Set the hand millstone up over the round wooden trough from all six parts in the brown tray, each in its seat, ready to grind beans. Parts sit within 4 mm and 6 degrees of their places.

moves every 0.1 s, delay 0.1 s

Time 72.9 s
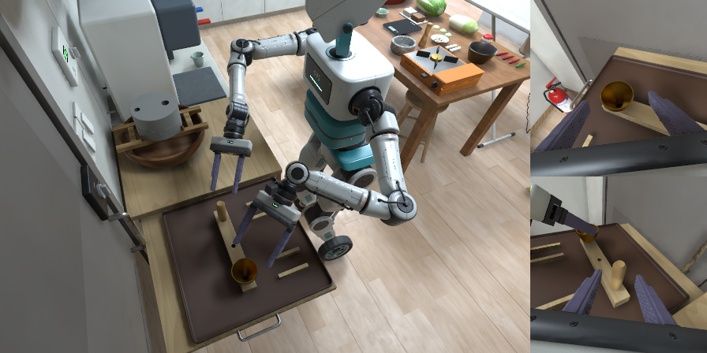C551 R465709404484554417402500519061e478662534 L490713351453564439421500561107e592688375

hold
hold
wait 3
R500501501
hold
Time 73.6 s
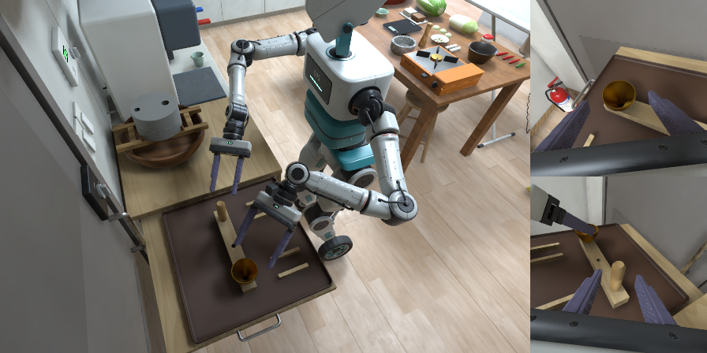C551 R464709404483553417402500519061e477662534 L490713351453564439421500561107e592689375

hold
hold
R498505493 L496506495
R497511485 L491513490
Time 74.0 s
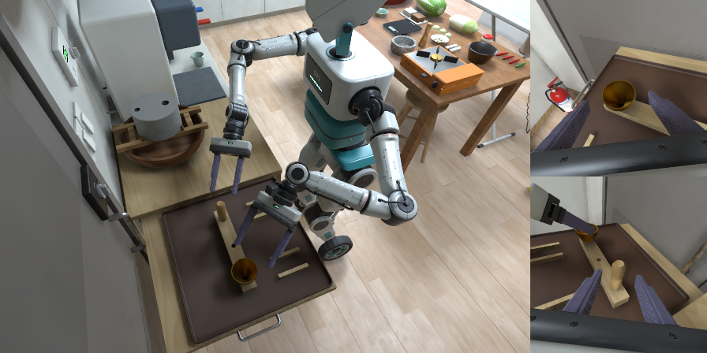C551 R464710403483553417402500520061e478663533 L489714350453564439421500561107e591689375

R497518476 L487522483
R495521472 L484524480
R496519475 L486521482
R497513481500500500500 L489516487
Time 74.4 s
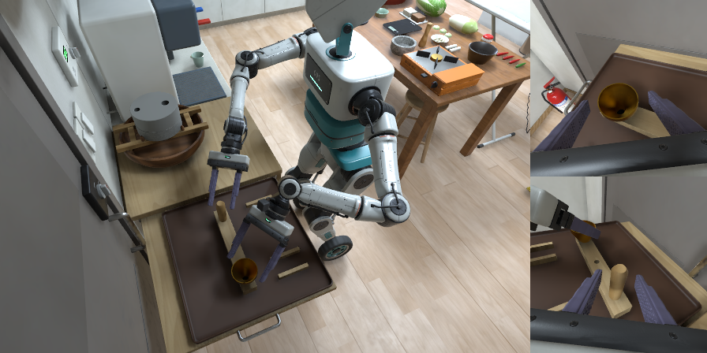C551 R462718392484554417402500519061e484670522 L483723343454564439421500561107e587694376

R498506490 L494508494
L498502498
hold
R500500500500500500460 L501500500500500500460
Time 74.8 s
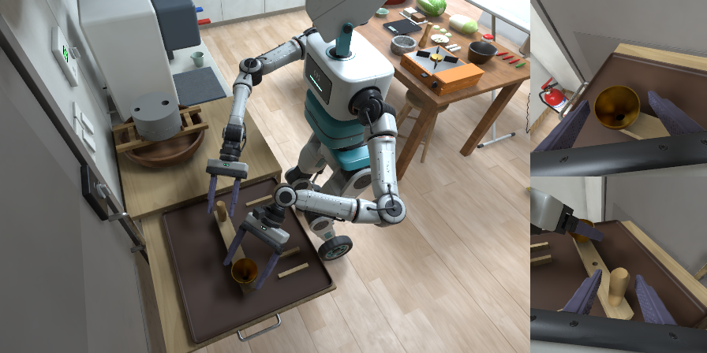C551 R462720390484554417402500519061e486672519 L481725341453564439421500561107e586695377

R500500500500500500460 L500500500500500500460
R500500500500500500460 L500500500500500500460
L500500500500500500460
R500500500500500500460 L500500500500500500460
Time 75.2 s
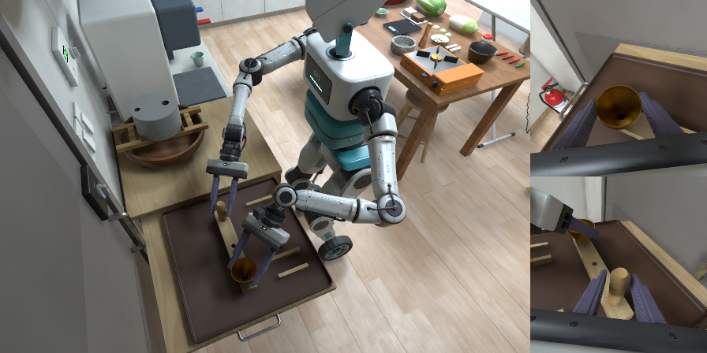C551 R462720390484554417402500519028e486672519 L481725341453564439421500561075e587695377

R500500500500500500490 L500500500500500500490
R500500500500500500490 L500500500500500500490
R500500500500500500490 L500500500500500500490
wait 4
R500494500 L500491500
R500486500 L500480501
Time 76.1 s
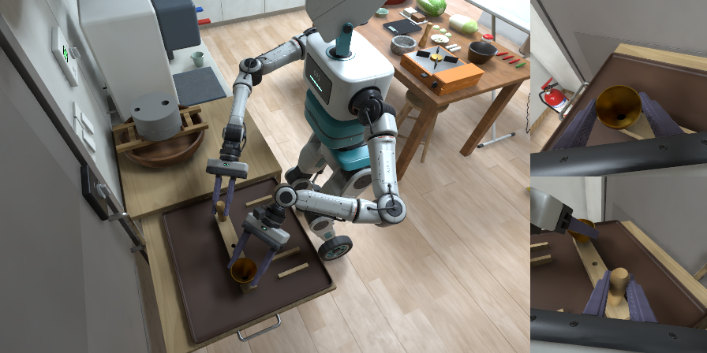C551 R462719390484554417402500519028e486671519 L481724341453564439421500561075e586695377

R500478501 L498469503500501500500
R499474502 L496465508500502500500
R494471505500501500500 L489467521500505500500
R489471511500503500500 L481472534500509500500
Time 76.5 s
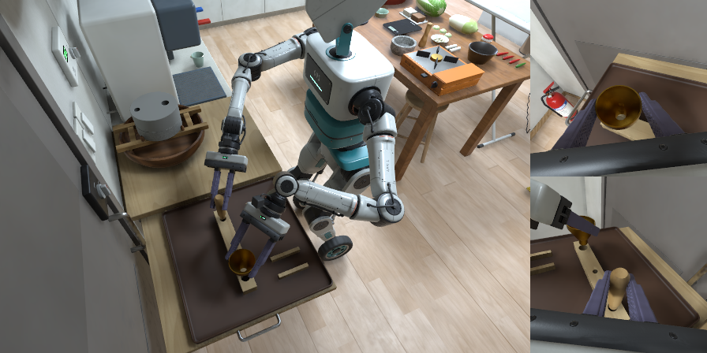C551 R461708391483554418402500520028e485666520 L479710345451564441423500564075e582692376

R483473519500504500500 L476476542500512500500
R477476525500505500500 L474479547500513500500
R473479528500506500500 L474482549500513500500
R472480529500506500500e490483524 L474482549500513500500
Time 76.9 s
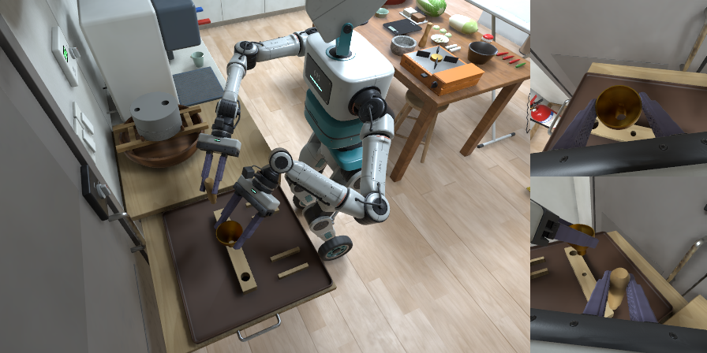C551 R452698401477554419404500527028e480658529 L468701365441565451436501577075e571693378

R472481529500506500500 L473481549500513501500
R472481529500506500500 L473482549500513501500
R471481530500506500500 L474482549500513500500
R471480530500506500500 L474481549500514500500
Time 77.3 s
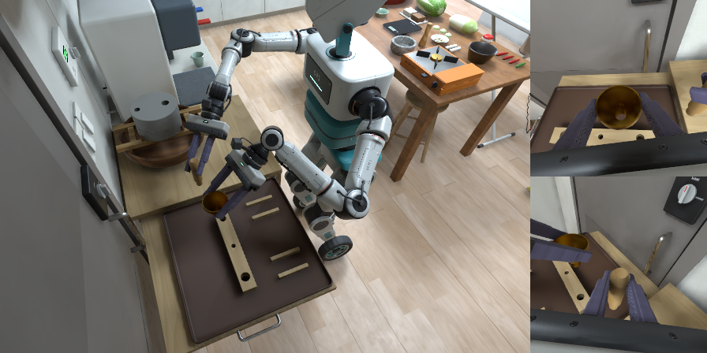C551 R439689414469554421407499536028e477652540 L457693387433564463452501588075e557692382

R472480530500507500500 L474481549500514500500
R472480529500507500500 L474482549501513501500
R472480529500506500500 L474482549501513501500
R471481530500506500500 L474481549500513500500
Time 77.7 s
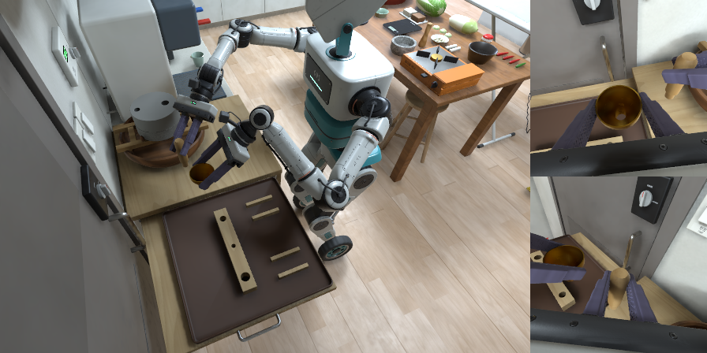C551 R427681427462554425411500545028e475648549 L446686408427565478471500596075e543689389

R471480530500507500500 L474481549500513500500
R472480530501507500500 L475481550500513501500
R472480530500506500500 L475481549500514501500
R472481530500506500500 L475481549500514501500
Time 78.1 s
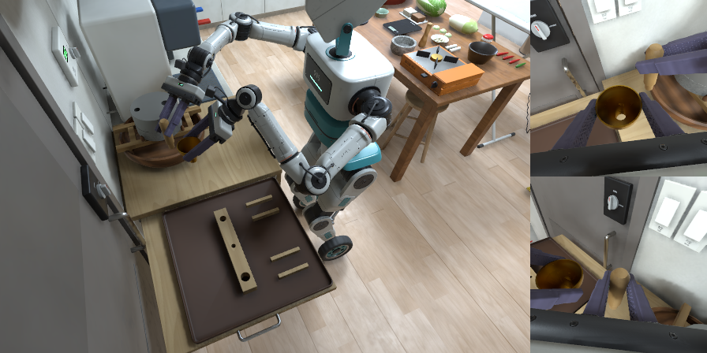C551 R415672440455554429415500553028e475646556 L435677430424565493491500600075e531682399

R471482530500507500500e502491512 L475482550500513501500
R471483530500507500500 L475483550500513500500
R471484531500507500500 L475484549500513501500
R470486532500507500500 L475486550501513501500
